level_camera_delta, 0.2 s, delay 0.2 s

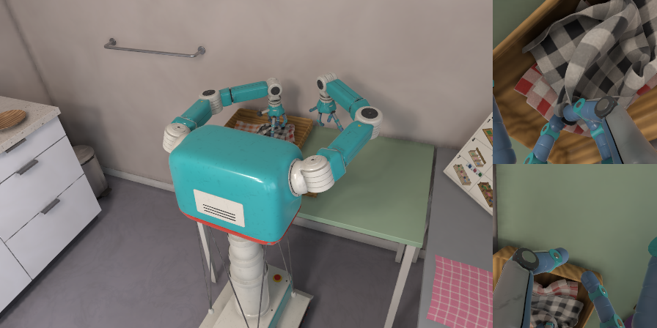R 276 939 1436, 3 99 13, -81 10 -58, 22, tips 0 -18 123, 96 0 109, 0 18 123, -96 0 109. L 59 1006 1538, 2 100 4, -96 1 27, 0, tips 0 -5 114, 99 0 106, 0 -17 119, -21 0 123. Base. Camera 1095, -6 62 78, 100 9 0

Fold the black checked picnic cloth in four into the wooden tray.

R500500500500500500499i500500500m500500500r500500500 L500510479499500501500t500493493i499500501m500511495r500500500 B500500500
